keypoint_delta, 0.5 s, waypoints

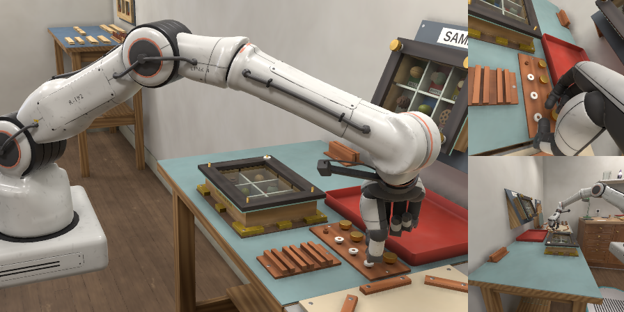R 258 518 943, 0 100 0, 21 0 98, 9, tips 24 45 155, 25 88 157, 9 62 106, -14 57 94, -30 55 85. Base. Camera 555, 0 33 94, 100 -1 0

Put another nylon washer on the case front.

R499533503501501503500501494t500500500i500500500m500500500r500500500l500500500 B500500500
